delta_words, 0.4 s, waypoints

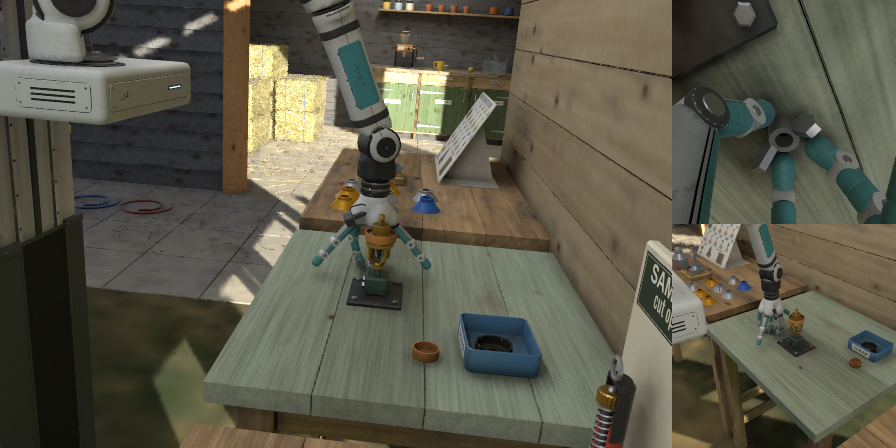R 97 466 1240, 0 100 0, -7 0 100, 33, tips 0 -24 146, 112 -37 129, 14 20 147, -15 20 146, -112 -37 129. Base. Camera 483, 2 30 95, 100 -6 0

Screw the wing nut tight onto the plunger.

R down 1 close 16t500508501i500500499m496494500r505493501l500500500 B500500500
